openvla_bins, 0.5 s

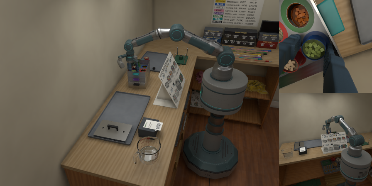R -72 -167 1944, 3 82 58, -84 34 -43, 55. Base. Camera 1116, -3 -82 -58

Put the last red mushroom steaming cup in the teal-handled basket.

132 80 115 128 110 115 164 128 128 128
